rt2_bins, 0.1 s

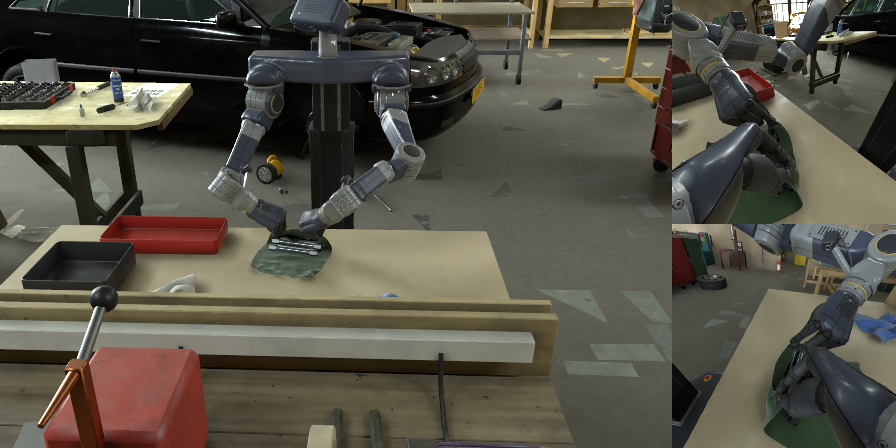R 436 -129 879, -48 11 -87, 23 97 0, 0, tips 15 39 125, 17 51 126, 6 45 63, -10 43 56, -22 42 51. L 463 -10 880, -49 8 -87, 23 97 -4, 0, tips 15 -40 125, 24 -49 125, 5 -50 125, -10 -43 56, -22 -42 51. Base. Camera 2229 151 1744, -90 -5 -43, -6 100 -1

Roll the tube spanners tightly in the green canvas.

0 129 128 129 128 128 128 254 128 128 128 128 128 128 128 128 128 128 128 128 128 128 128 128 128 129 129 129 128 255 128 128 128 128 128 128 128 128 128 128 128 128 128 128 128 128 128 128
